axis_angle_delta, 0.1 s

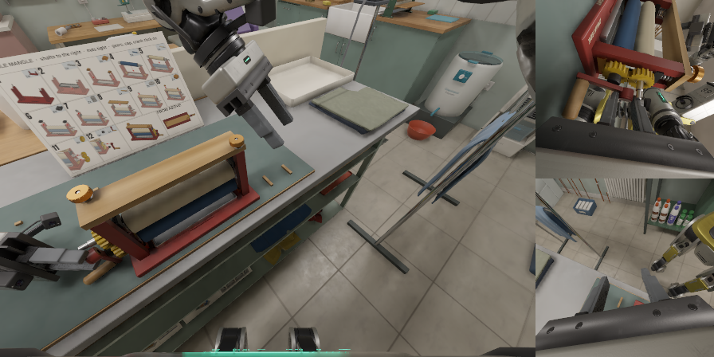R 387 -21 1119, -19 -62 -76, -95 30 0, 56. L 221 311 971, -2 -100 -2, 0 -2 100, 23. Base. Head 0 50. Camera 117 0 1311, 64 0 -77, 0 -100 0

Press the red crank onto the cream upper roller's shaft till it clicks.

right position: 0.0 0.0 0.0
left position: 0.0 0.3 0.1; rotation: -0.32 0.06 0.94 0.5; gripper: 0.0
